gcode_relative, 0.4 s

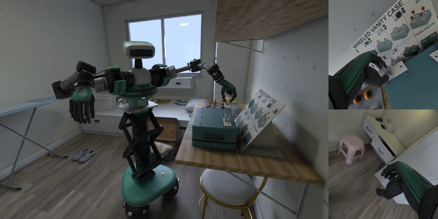R 423 -490 1116, 1 1 -100, 82 -57 0, 42, tips 15 18 125, 21 75 125, 4 76 125, -12 76 122, -28 78 109. L 596 307 1067, -1 0 -100, -83 -56 0, 20, tips 15 -29 124, 24 -64 125, 6 -64 125, -10 -43 56, -22 -42 51. Base. Camera 1100 -640 1336, -74 60 -30, 64 77 -4

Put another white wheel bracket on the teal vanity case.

T1 G91 G1 X0.0 Y0.0 Z0.0 A0.0 B0.0 C0.0 S42.1
T2 G91 G1 X-7.8 Y-2.9 Z-3.9 A0.5 B-0.1 C0.0 S5.2
T2 M100 (thumb) -0.8 -1.0 -0.1
T2 M100 (index) -0.1 0.9 -0.9
T2 M100 (middle) 1.0 -1.2 0.9
